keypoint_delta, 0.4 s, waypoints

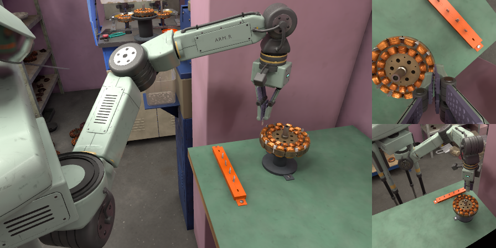R 208 398 668, 0 100 0, -81 0 58, 1. Camera 557, -1 54 84, 100 3 0

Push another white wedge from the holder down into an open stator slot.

R502509501498500506503500497
